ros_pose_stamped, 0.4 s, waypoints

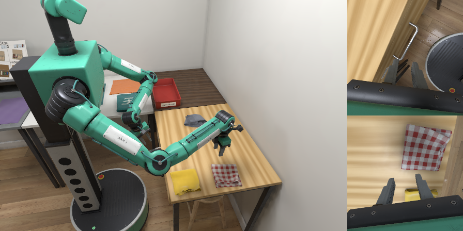R 711 -231 940, -1 -1 -100, 17 -99 0, 44. L 343 -14 856, 37 1 -93, -88 -32 -35, 28. Base. Camera 369 -907 1739, 12 78 -62, 99 -16 -1
right_pose: {position: {x: 0.7105, y: -0.2308, z: 0.9401}, orientation: {x: 0.996, y: 0.086, z: -0.006, w: 0.002}}
right_gripper: {position: 0.0440}
left_pose: {position: {x: 0.3434, y: -0.0142, z: 0.8562}, orientation: {x: -0.798, y: 0.573, z: -0.148, w: 0.114}}
left_gripper: {position: 0.0276}
base: {forward: 0.0000, left: 0.0000, turn_left: 0.000}

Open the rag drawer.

right_pose: {position: {x: 0.7102, y: -0.2311, z: 0.9403}, orientation: {x: 0.996, y: 0.086, z: -0.005, w: 0.002}}
left_pose: {position: {x: 0.3717, y: -0.0230, z: 0.7367}, orientation: {x: -0.680, y: 0.664, z: -0.214, w: 0.224}}
